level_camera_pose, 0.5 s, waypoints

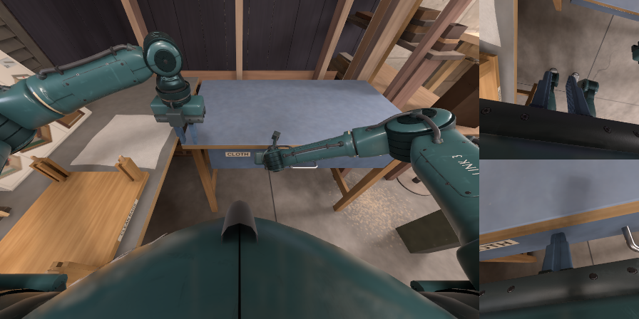R 114 531 463, 1 72 69, 100 -2 1, 0. L -143 309 335, -1 100 0, 100 1 -1, 24. Base. Head 0 50. Camera 1242, 0 77 64, 100 0 0
R528633366501572569600498501000 L464577334499600500600501499024 B500500500 E500500

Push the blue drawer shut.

R535622350501572570600498500040 L464577334498600500600502499024
